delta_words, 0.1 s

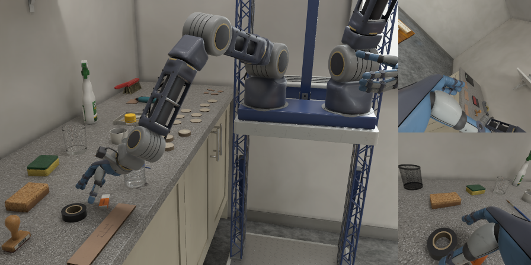R -295 487 862, -53 78 -34, -53 0 85, 75, tips 13 -5 105, 19 81 107, 5 84 105, -8 34 55. L 353 159 820, -98 -13 15, 18 -34 92, 81, tips 13 10 103, 18 -89 104, 3 -89 105, -11 -90 102. Camera 1455, 0 35 94, 100 1 0

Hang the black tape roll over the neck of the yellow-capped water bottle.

R left 8 down 12 near 6 tipaway 0 close 1t500500500i500503498m500500500r500499500
